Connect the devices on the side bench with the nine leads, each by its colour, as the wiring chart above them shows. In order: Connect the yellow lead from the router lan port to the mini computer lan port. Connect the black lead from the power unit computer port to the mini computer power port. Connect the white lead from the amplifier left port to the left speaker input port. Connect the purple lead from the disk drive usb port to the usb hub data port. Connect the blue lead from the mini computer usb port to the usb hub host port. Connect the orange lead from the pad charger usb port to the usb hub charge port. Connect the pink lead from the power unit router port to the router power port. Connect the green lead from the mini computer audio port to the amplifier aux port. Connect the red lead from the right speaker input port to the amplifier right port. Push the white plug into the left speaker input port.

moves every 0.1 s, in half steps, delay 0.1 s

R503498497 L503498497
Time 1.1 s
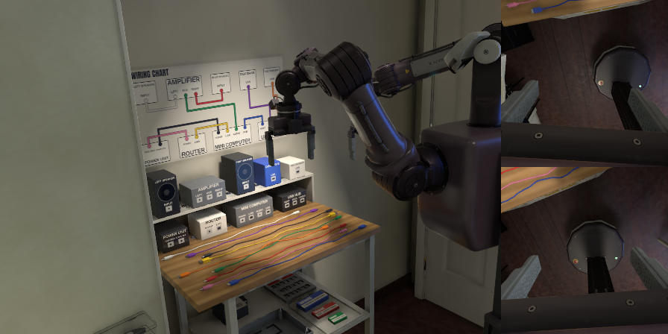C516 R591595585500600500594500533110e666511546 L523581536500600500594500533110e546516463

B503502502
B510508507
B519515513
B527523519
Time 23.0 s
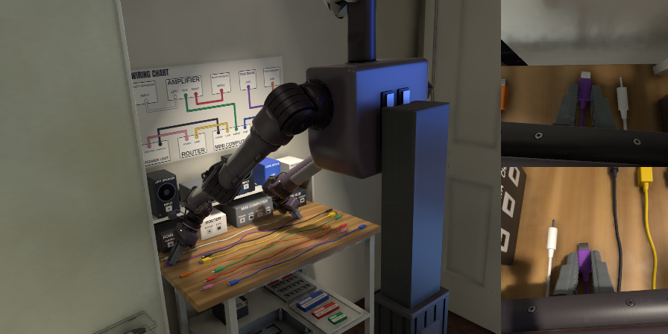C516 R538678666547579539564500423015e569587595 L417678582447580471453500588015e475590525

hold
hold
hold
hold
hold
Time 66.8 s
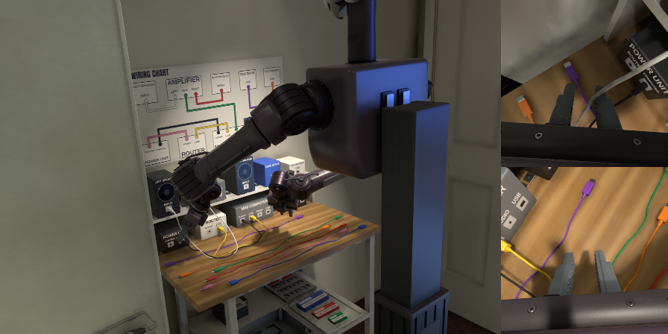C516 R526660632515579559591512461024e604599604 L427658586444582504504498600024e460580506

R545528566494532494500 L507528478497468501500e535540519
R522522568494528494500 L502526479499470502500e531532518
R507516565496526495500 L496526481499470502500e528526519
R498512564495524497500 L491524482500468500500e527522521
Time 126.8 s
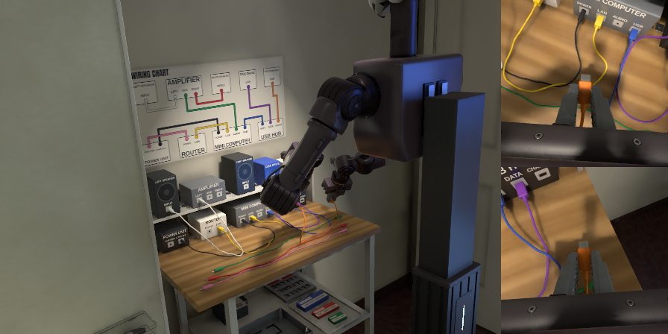C516 R572661665484583554596500528015e670598632 L522641622456582536563500578015e514599521

R483506518500486500500 L510490521500506500500
R464514539500472500500 L517480543500512500500
R457516546500466500500 L516478552500514500500
R456518545502468501500 L512480554500516500500
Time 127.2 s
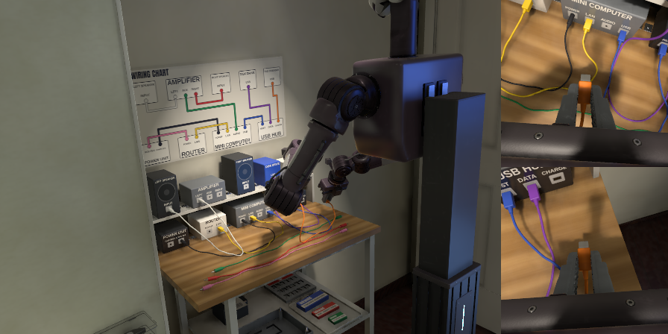C516 R568663670479583552593500538015e668599632 L523639626458582538566500575015e516601525

R455520549502474501500 L508480553500516500500
R457522553502482501500 L504482551500516500500
R462522549e447496518 L499482552502514501500
R467520545500498500500 L496484553502514501500
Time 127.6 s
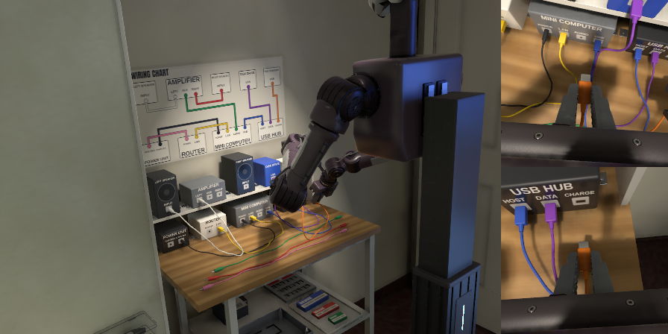C516 R557669683468582548583500556015e660600633 L525635640463583543576500565015e520603534

R474512538 L498486554500516500500
R481504528 L499486548501514498500
R490498515 L501488527501508498500
R498496503 L501494506
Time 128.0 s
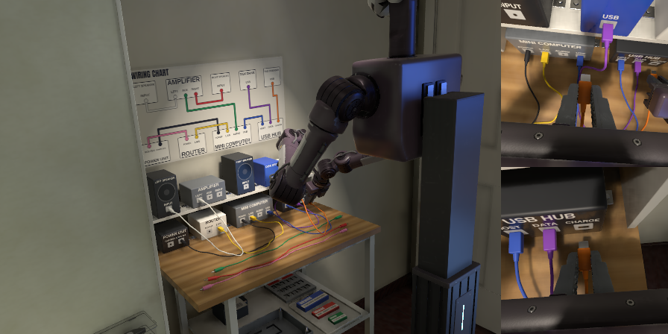C516 R551672691468582547583500556015e651599636 L524632652468583546582500557015e521602544

hold
hold
hold
hold
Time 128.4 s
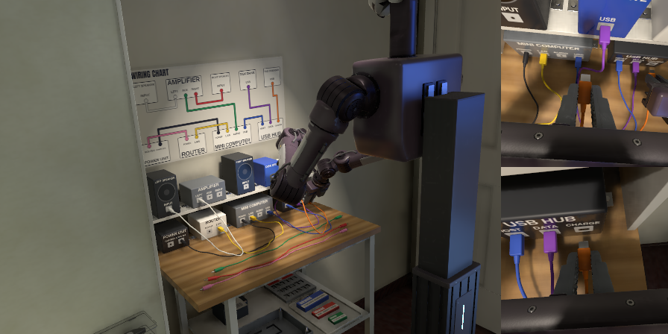C516 R551671691468582547583500556015e650599636 L524632652469583547583500556015e521602544

R499498497 L498500499
hold
hold
L501498496
hold
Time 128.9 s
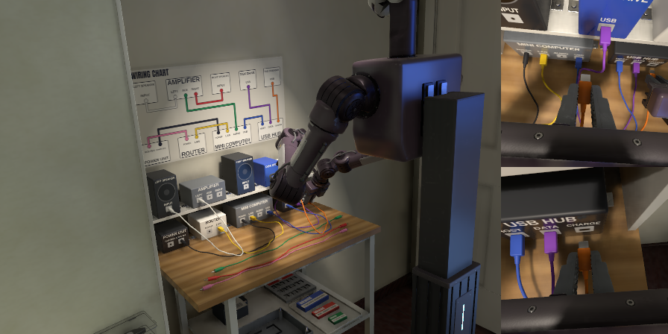C516 R551672691468582547583500556015e650599636 L524632652469583547583500556015e521602544

hold
R498498506
R496498514499500502500
R494498516
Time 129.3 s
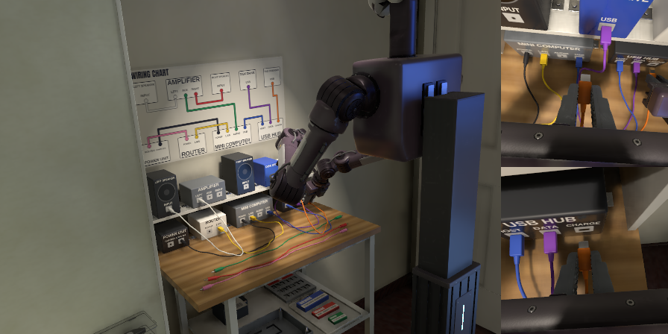C516 R551672691468582547583500556015e649599636 L524632652469583547583500557015e521602544

R495498511
R493496507
R492498509
R493498510
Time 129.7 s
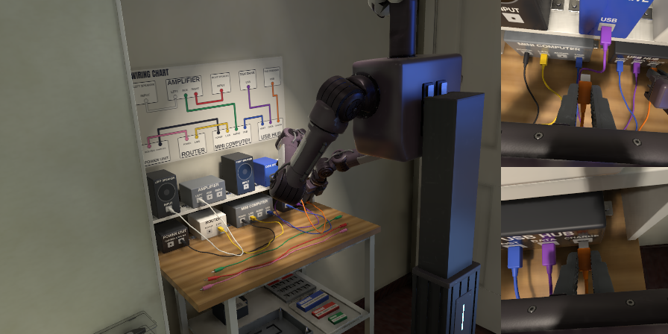C516 R549672695468582547583501556015e647598637 L523632652468583547582500557015e521602544

R493496514
R489494519502500501500
R487492523
R488492521
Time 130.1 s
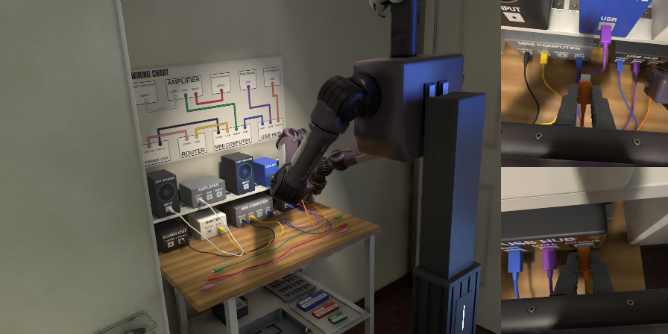C516 R548671696468583546582500557015e644598637 L524632651468583547583500556015e521602544

hold
hold
R496496507503500502500
R501498498502500501510
R501498498500500500500
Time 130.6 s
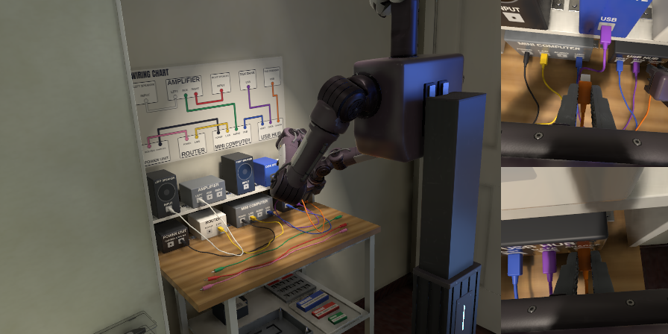C516 R548671696469583546582500557015e643597637 L524632652468583547583500556015e521602544

R501498498
hold
R504496493
R516484477
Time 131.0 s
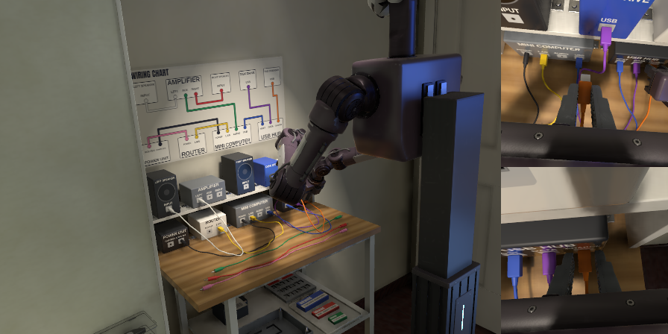C516 R548672697469584545582500557025e644597637 L523632652469583547582500557015e521602544

R529472460
R542470444e560504492 L501498498
R553478435e572502490 L509498497
R563486427e578500485 L545498494
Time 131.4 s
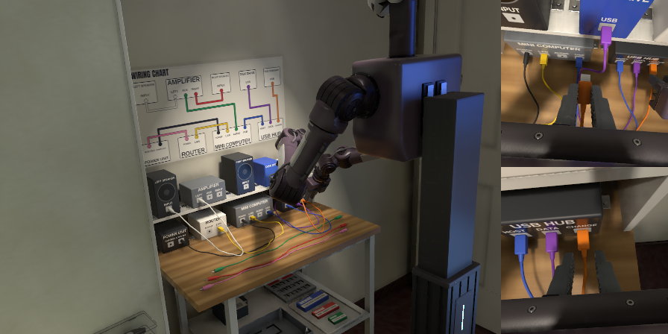C516 R554667689469583545582500557025e654599636 L523632652469583547583500557015e521602544

R569492421 L582498492
R574494422 L599498496501500503500
R577494424502500501500 L598498508
R575494427 L583498534
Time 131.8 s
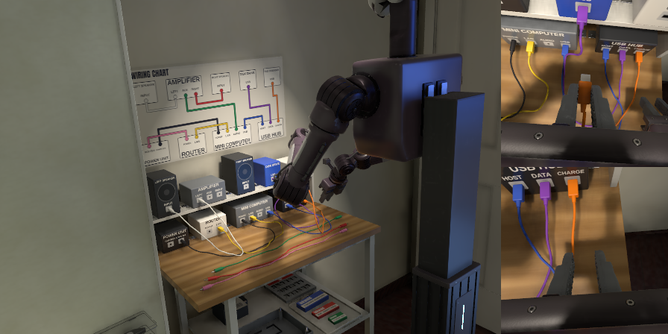C516 R567665674469583545582500557025e673597632 L536632651468583547582500557015e524603547

R575494427 L567500562
R575494427e563454503 L546500582
R575494427e555450508 L529502589
R574494425e547454505 L509508583
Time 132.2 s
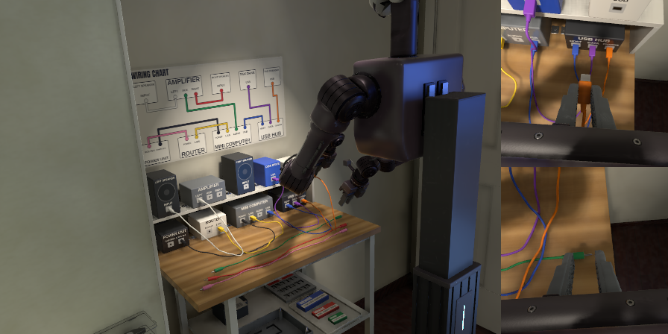C516 R586663656468583546582500557025e689588631 L554632664467582546582501557015e529599563

R574494422502500501500e538460501 L493514572e508454563
R574494422 L477518559
R569494429 L468518548
R543496457 L470512538
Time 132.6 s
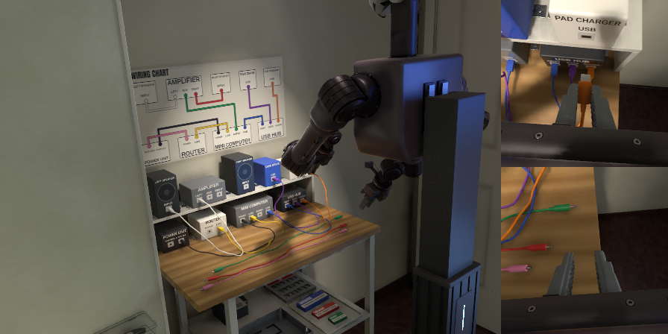C516 R603662640467583546582501557025e699579632 L553636682467582546582501557015e532589577

L476504529
L484502516
hold
hold
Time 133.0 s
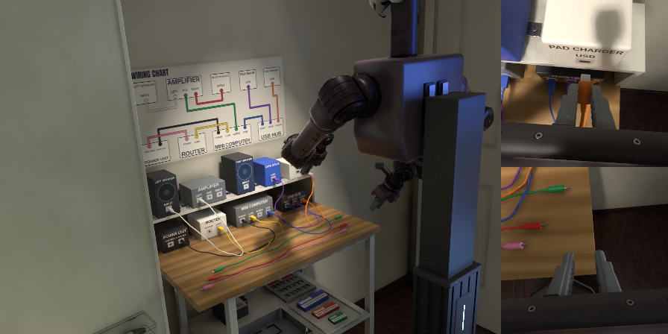C516 R609661635468583546582500557025e701578630 L548638689468582547583500556015e533585581

R501498496500502500500
hold
hold
R498498496
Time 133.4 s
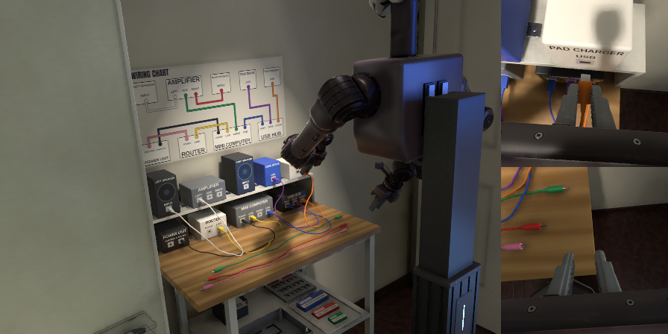C516 R609661635468583546583500556025e701578630 L548638689468582547583500556015e533585581

hold
hold
hold
L493494500
L489494505498500499500
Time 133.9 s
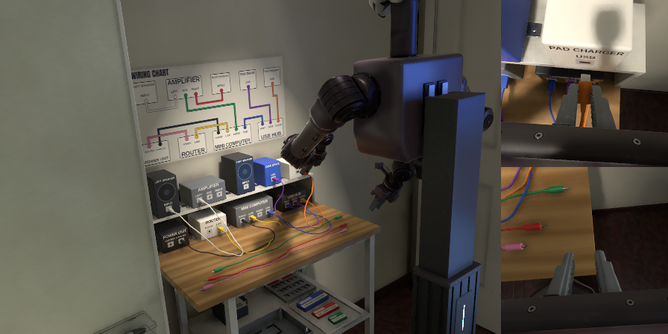C516 R609661635468583546583500556025e701578630 L548638689468582547583500556015e533585581

L490494508
L493496507
L492498509
L492498509
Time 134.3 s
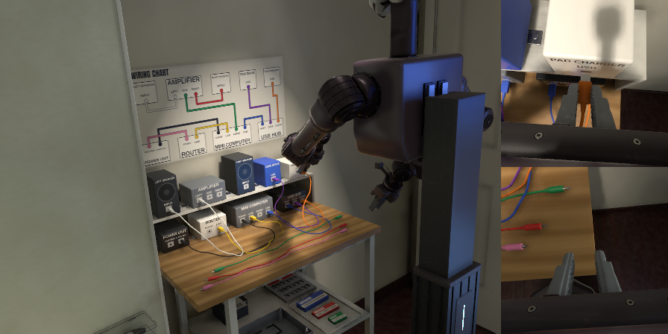C516 R609661635468583546583501556025e701578630 L546637691468583546583501556015e533584582

L492496509
L489494509
L486492514
L483492518504500501500
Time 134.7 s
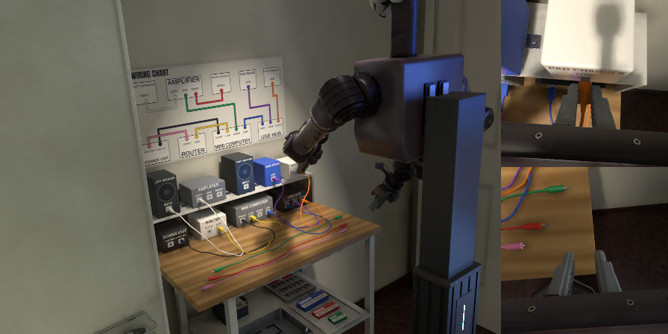C516 R609661635468583546583500556025e701578630 L545637692469584545583501556015e534582584

hold
L489492509
hold
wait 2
L493494503502500501500
